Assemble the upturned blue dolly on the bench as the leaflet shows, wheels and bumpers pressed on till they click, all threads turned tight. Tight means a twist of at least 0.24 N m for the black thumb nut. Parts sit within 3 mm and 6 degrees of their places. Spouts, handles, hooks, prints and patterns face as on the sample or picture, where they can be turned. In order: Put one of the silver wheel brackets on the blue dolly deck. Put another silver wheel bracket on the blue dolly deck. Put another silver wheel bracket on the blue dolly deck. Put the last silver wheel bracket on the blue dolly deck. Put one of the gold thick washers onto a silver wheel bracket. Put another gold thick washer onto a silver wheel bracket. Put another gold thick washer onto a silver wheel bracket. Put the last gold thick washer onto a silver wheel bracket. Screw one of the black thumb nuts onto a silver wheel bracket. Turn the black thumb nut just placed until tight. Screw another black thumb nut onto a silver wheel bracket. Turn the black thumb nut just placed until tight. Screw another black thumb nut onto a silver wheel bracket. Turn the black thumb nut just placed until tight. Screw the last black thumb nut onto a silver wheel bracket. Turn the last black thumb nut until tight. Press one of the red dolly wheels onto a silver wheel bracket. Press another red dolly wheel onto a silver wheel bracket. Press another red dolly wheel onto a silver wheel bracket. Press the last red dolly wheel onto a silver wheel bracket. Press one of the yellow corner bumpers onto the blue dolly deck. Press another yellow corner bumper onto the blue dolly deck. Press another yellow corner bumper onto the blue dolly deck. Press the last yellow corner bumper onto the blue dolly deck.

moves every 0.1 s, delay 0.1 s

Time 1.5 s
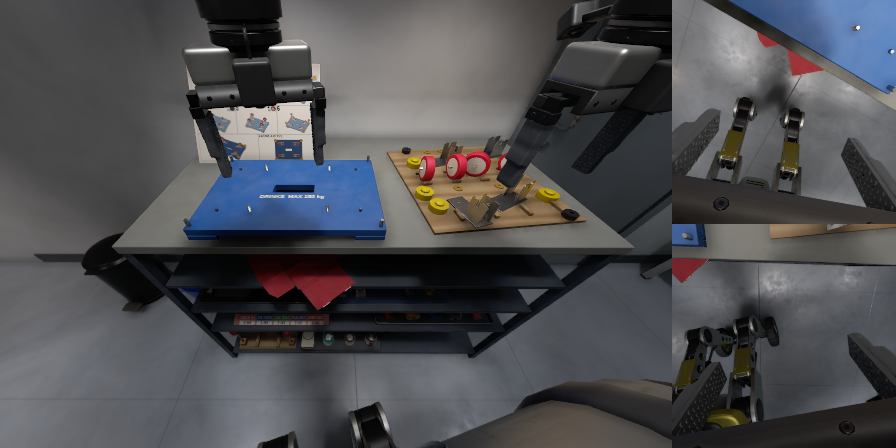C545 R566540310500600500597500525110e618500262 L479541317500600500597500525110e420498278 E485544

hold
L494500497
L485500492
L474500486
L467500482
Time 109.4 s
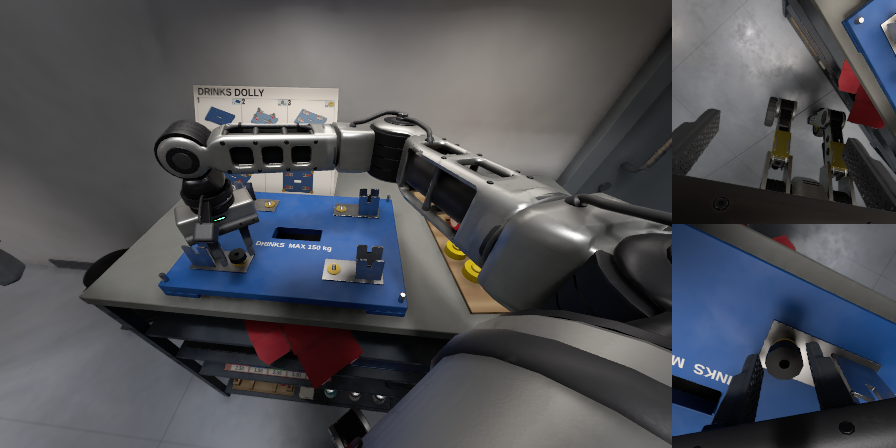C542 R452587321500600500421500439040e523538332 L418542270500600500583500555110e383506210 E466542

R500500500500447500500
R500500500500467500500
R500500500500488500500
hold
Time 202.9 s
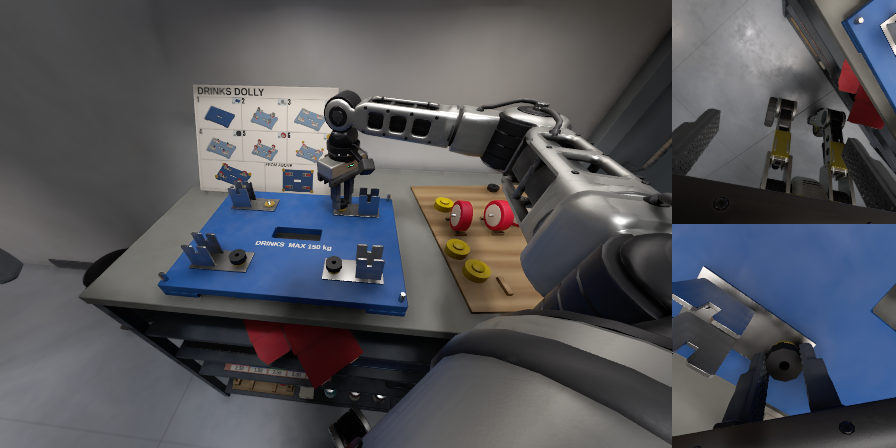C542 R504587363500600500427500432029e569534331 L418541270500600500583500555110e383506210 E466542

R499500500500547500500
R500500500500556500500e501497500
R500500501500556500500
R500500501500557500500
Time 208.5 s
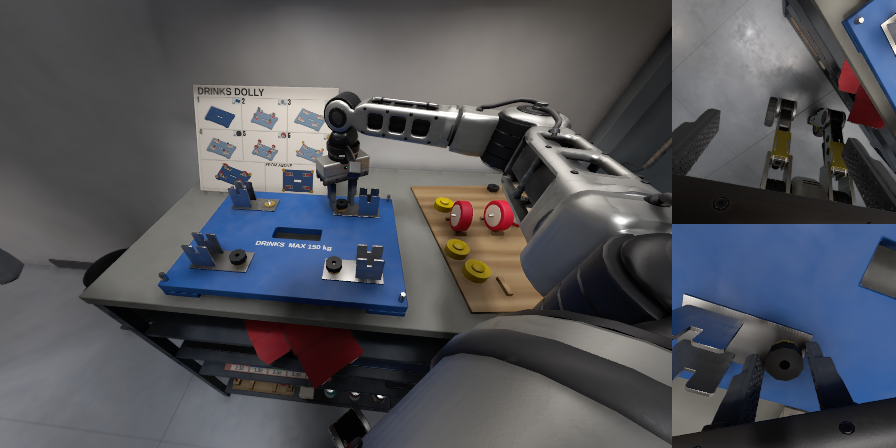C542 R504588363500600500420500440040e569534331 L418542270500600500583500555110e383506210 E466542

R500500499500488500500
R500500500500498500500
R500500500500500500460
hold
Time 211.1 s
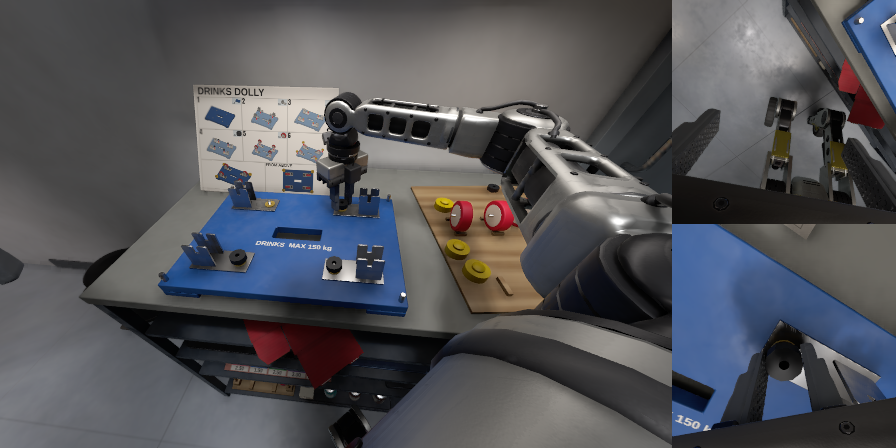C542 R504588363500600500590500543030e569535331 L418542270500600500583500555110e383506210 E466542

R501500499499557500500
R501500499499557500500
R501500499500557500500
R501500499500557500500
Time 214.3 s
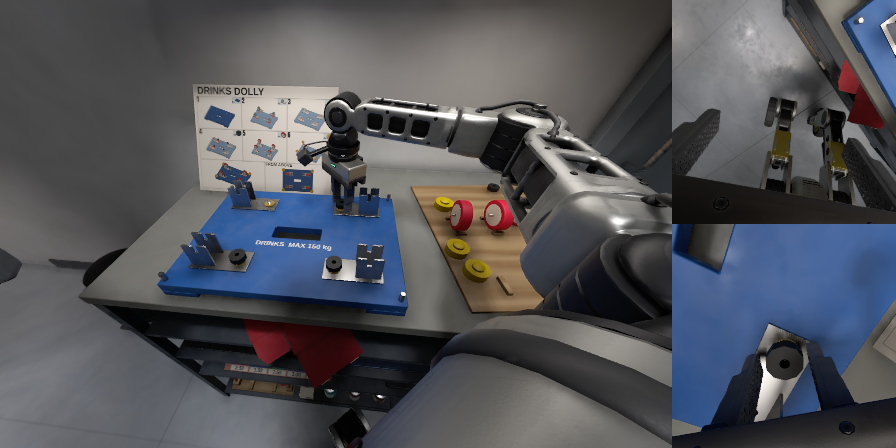C542 R504588363500600499431501572040e569535331 L418541270500600500583500555110e383506210 E466542

R500500500500443501500
R500500500500443500500
R500500500501443500500e501497500
R500500500500444500500
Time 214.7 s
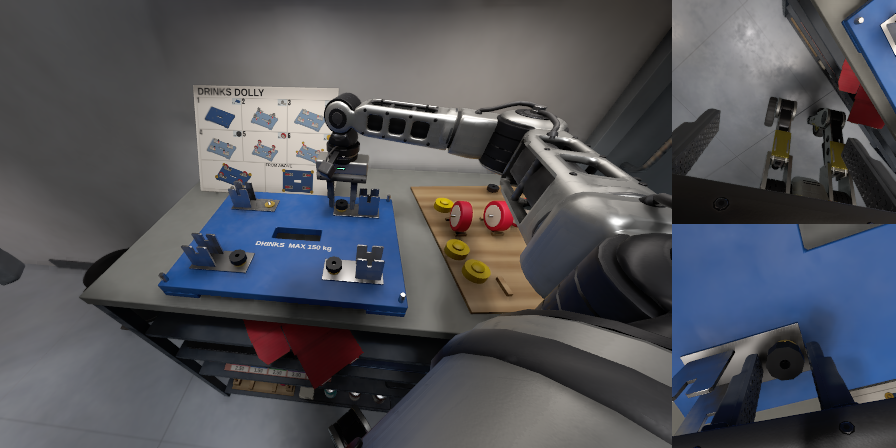C542 R504588363500600500400500507040e569535331 L418542270500600500583500555110e383506210 E466542

R500500500500444500500
R500500500500447500500
R500500500500466500500
R500500500500487500500
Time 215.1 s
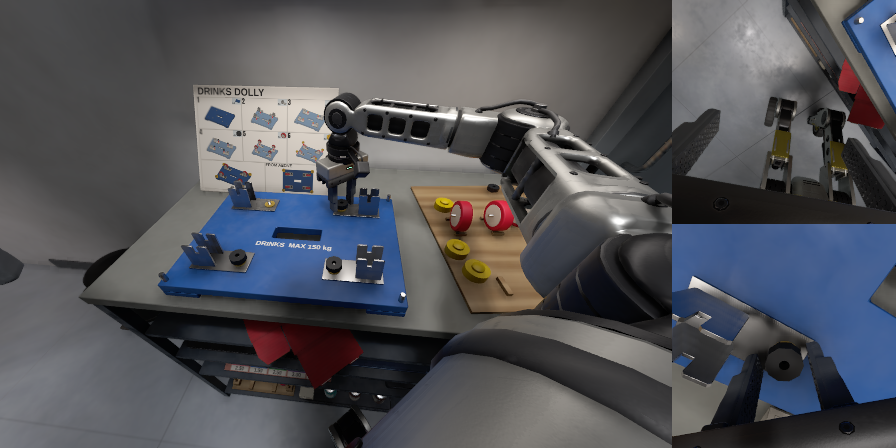C542 R504588363500600500424500435040e569535331 L418542270500600500583500555110e383506210 E466542

hold
R500500500500500501460
hold
hold
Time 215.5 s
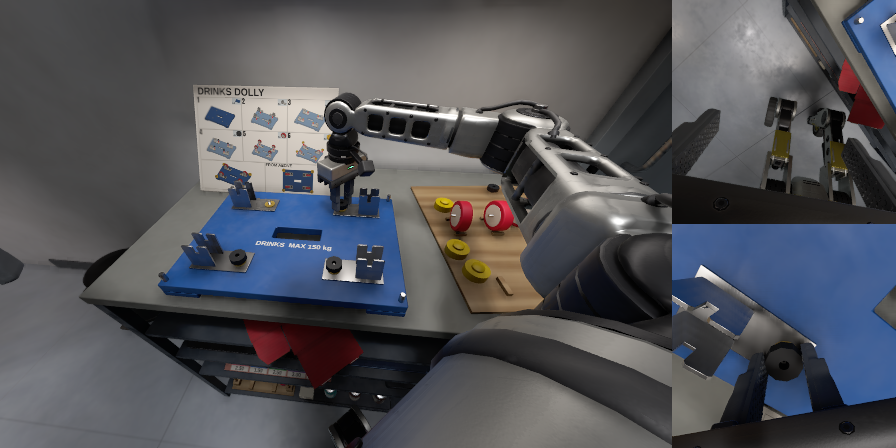C542 R504588363500600500427500432030e569535331 L418542270500600500583500555110e383506210 E466542

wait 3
R500500500500522500500
R500500500500543500500e499496501
R500500500500551500500
R500500500500551500500
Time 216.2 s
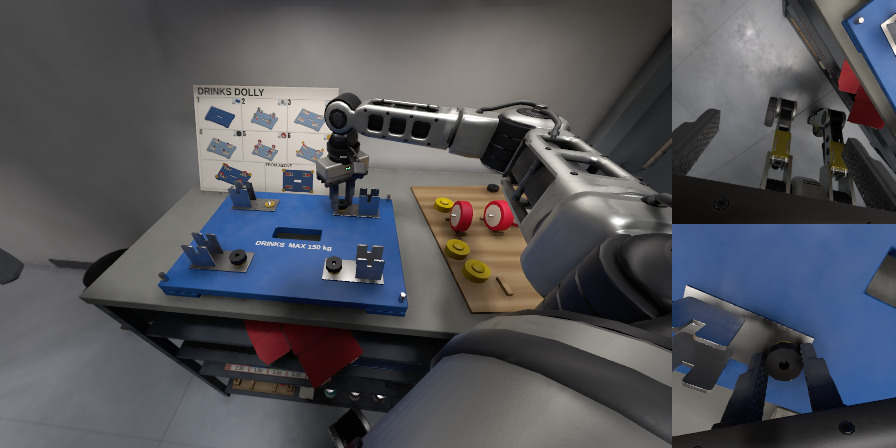C542 R504588363500600500410500457030e569534331 L418542270500600500583500555110e383506210 E466542

R500500500500552500500
R500500500500552500500
R500500500499552500500
R501500501499552500500e501497500
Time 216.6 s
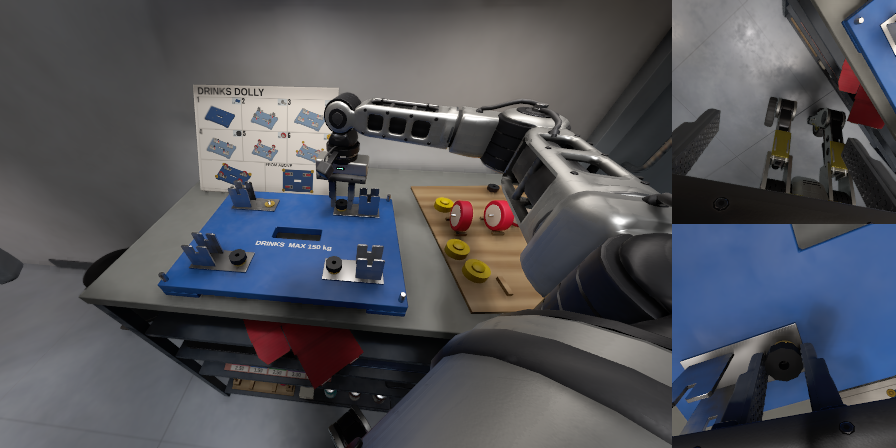C542 R504588363500600500408500539030e569535331 L418542270500600500583500555110e383506210 E466542

R501500501500552500500
R501500501500552500500
R501500501500552500500
R501500501500552500500
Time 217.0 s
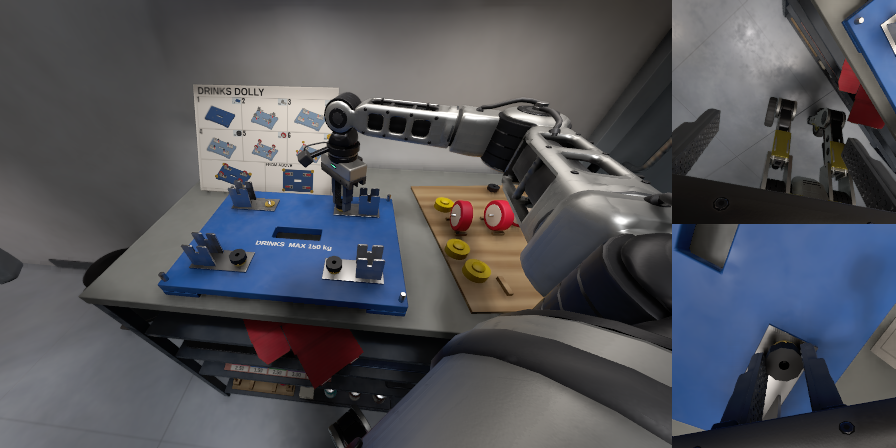C542 R504588363500600500452500588030e569534331 L418541270500600500583500555110e383506210 E466542

R501500500500552500500
R501500500500552500500e501497500
R501500500499552500500
R502500500499552500500
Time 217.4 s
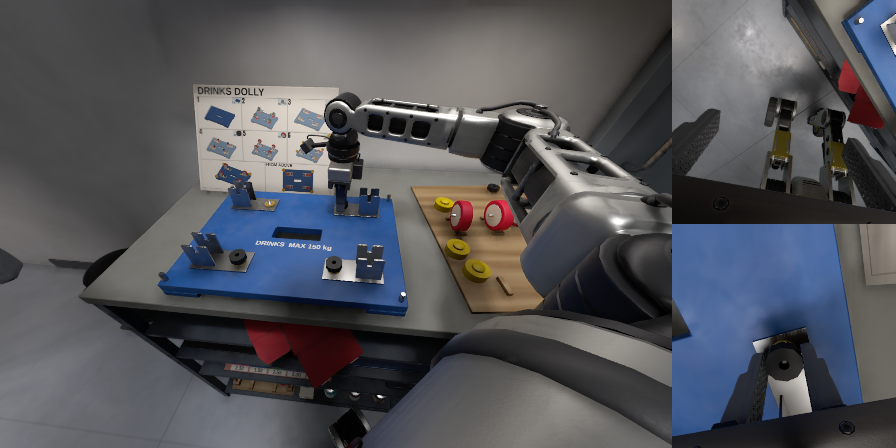C542 R504588363500600500526500597030e569535331 L418541270500600500583500555110e383506210 E466542

R502500500499552500500
R502500500499552500500
R502500500499552500500
R502500500499552500500e501497500
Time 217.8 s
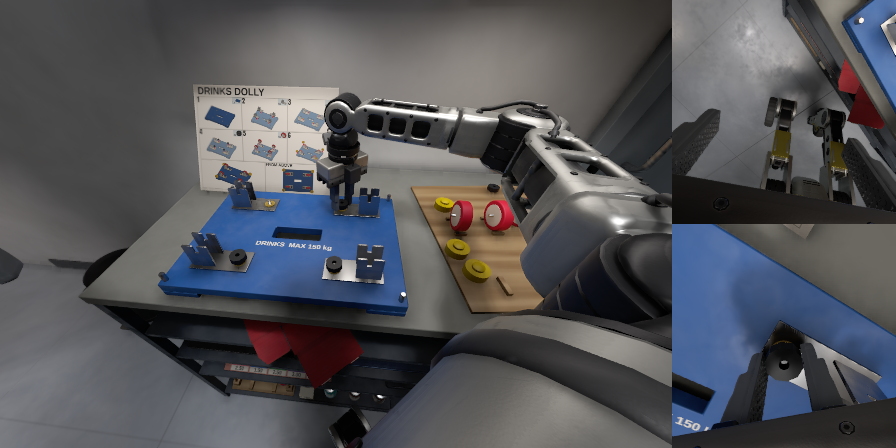C542 R504588363500600500585500552030e569535331 L418542270500600500583500555110e383506210 E466542

R501500499499552500500
R501500499499551500500
R501500499499543500500
R501500499500533500500
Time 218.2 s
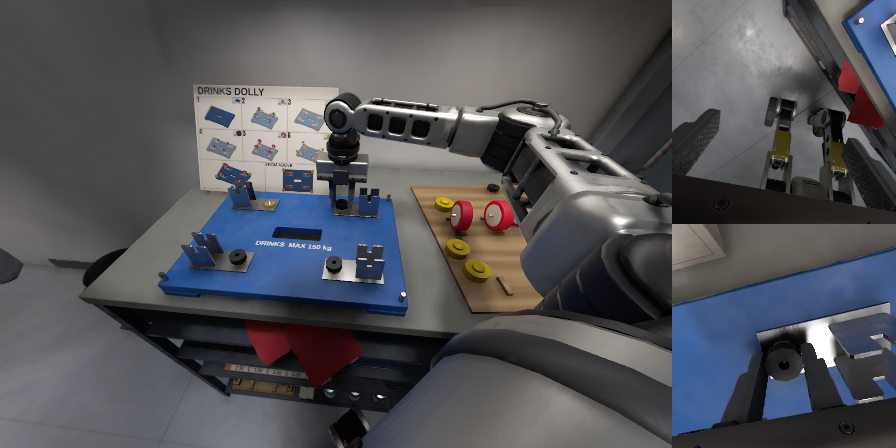C542 R504588363500600500596500472030e569535331 L418542270500600500583500555110e383506210 E466542

R501500499500528500500
R501500499500528500500
R501500499500528500500
R501500499500528500500
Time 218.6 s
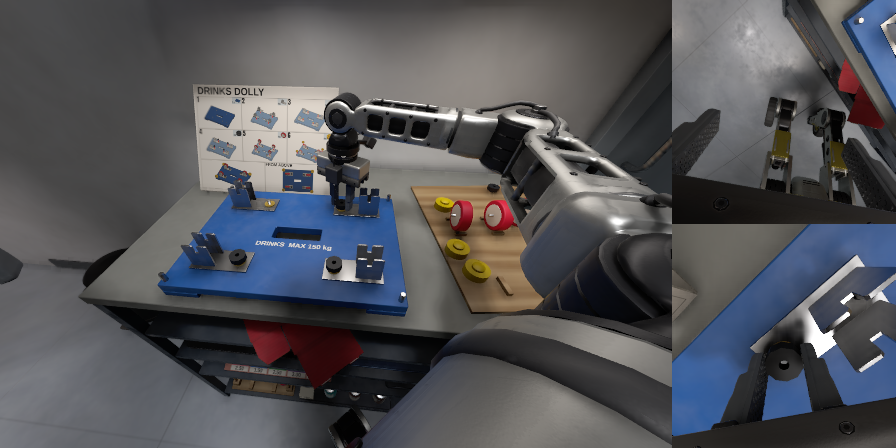C542 R504588363500600500579500438030e569535331 L418542270500600500583500555110e383506210 E466542

R501500499500527500500e501496500
R501500499500527500500
R501500499500528500500
R501500499500529500500
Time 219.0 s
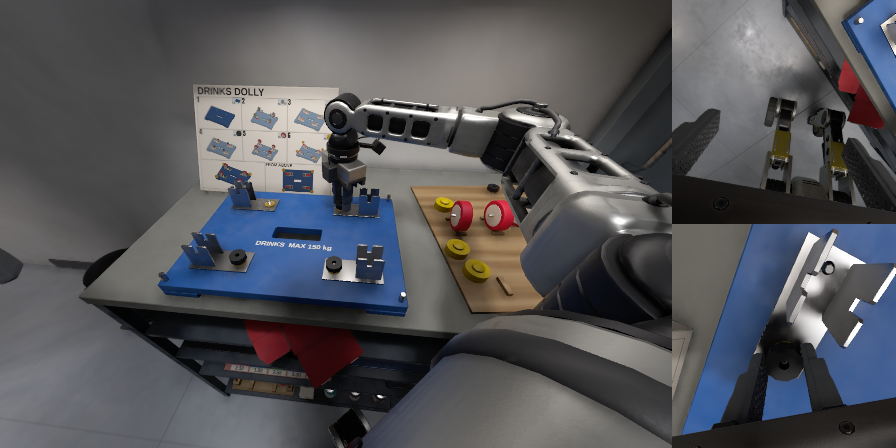C542 R504589363500600500549500413030e569535331 L418542270500600500583500555110e383506210 E466542

R501500499500529500500
R501500499500527500500
R500500499499517500500
hold
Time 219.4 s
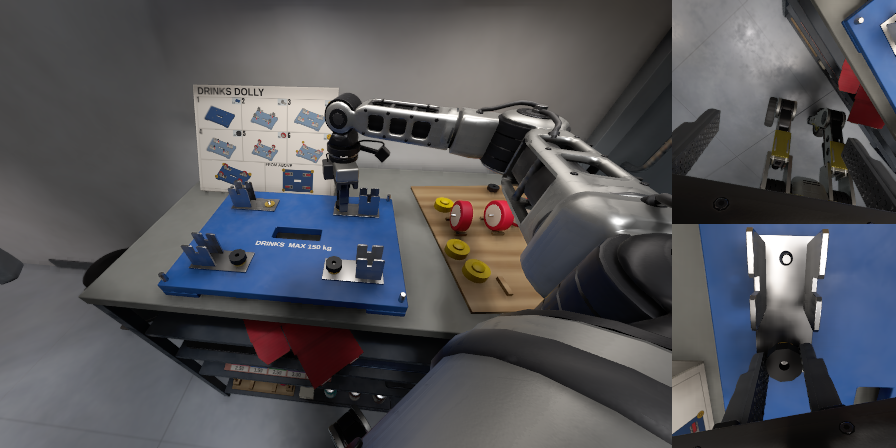C542 R504589363500600500510500401029e569535331 L418542270500600500583500555110e383506210 E466542

hold
R500500499500506500500
R500500499500510500500
R500500499500511500500
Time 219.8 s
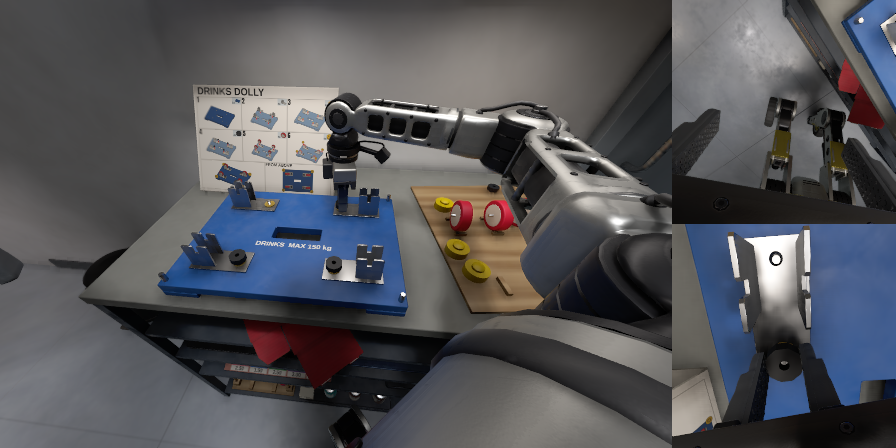C542 R504588363500600500504500400029e569535331 L418542270500600500583500555110e383506210 E466542

R500500499500510500500
hold
hold
hold
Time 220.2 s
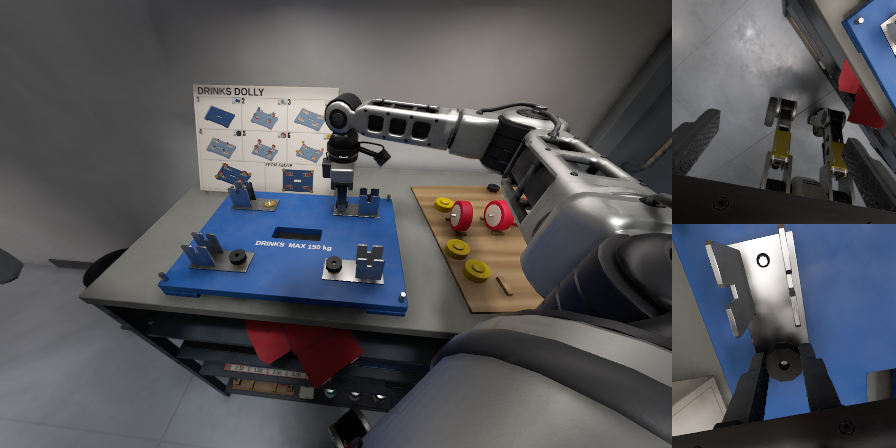C542 R504588363500600500493500400028e569535331 L418542270500600500583500555110e383506210 E466542

R500500499500502500513
hold
hold
hold
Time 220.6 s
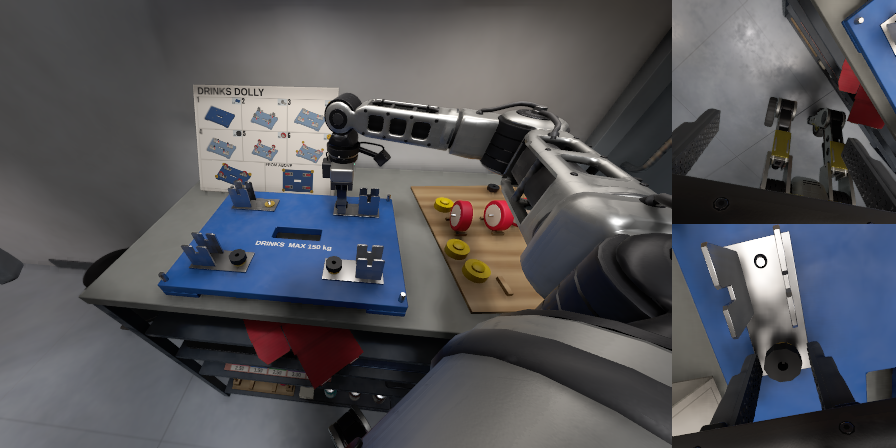C542 R504588363500600500492500400041e569535331 L418542270500600500583500555110e383506210 E466542

R500493501500500500500
R500481501500498500500
R502468501501494500500
R506458502502489499500
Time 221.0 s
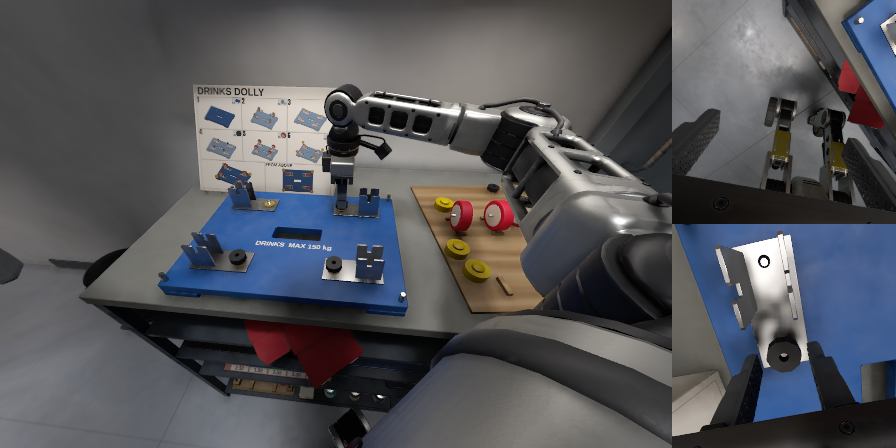C542 R504581363500600501496501400041e569533331 L418542270500600500583500555110e383506210 E466542

R518461505503486498500e510485496
R536476510502485498500e522489491
R550490513502485498500
R554496514502485498500
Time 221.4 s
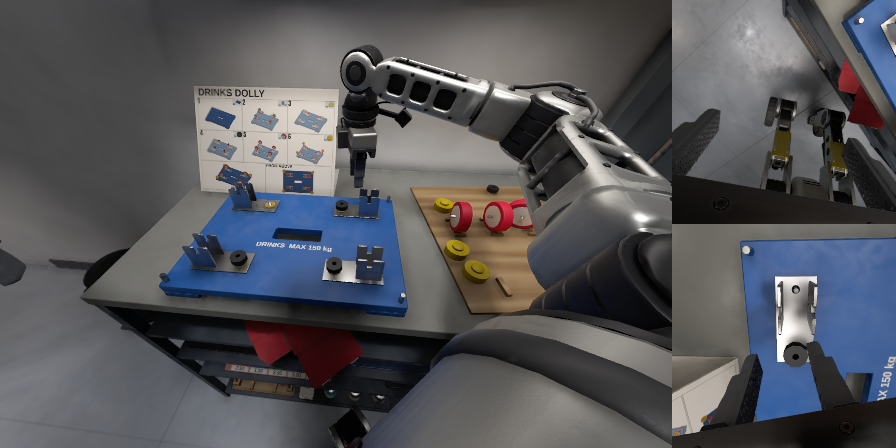C542 R518570367502600504517504402041e578530328 L418542270500600500583500555110e383506210 E466542

R554497514503485498500
R554498514503485498500
R554500514502485498500
R554501515502485497500
